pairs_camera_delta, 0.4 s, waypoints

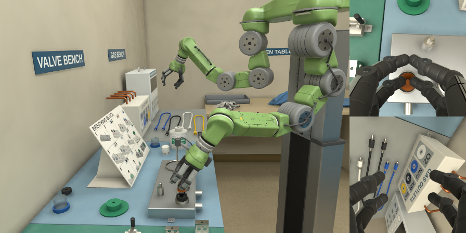R -28 -194 1599, -38 80 47, -90 -21 -37, 61, tips 19 -39 146, 18 38 147, -18 38 147, -18 -39 147. L 10 222 912, -54 80 25, 6 -25 97, 0, tips 18 8 146, 18 -5 146, -18 -10 147, -18 11 147. Base. Camera 1407, -3 -97 -25

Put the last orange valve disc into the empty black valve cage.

R: position x=+0 y=+0 z=+0 grip=+1 thumb thumb_x=+0 thumb_y=+0 thumb_z=+0 index index_x=+0 index_y=+0 index_z=+0 middle middle_x=+0 middle_y=+0 middle_z=+0 ring ring_x=+0 ring_y=+0 ring_z=+0 | L: position x=+2 y=+13 z=+2 thumb thumb_x=+0 thumb_y=-2 thumb_z=-1 index index_x=+0 index_y=+4 index_z=-2 middle middle_x=+0 middle_y=+6 middle_z=-2 ring ring_x=+0 ring_y=-5 ring_z=-2 | base forward=+0 left=+0 turn_left=+0.0
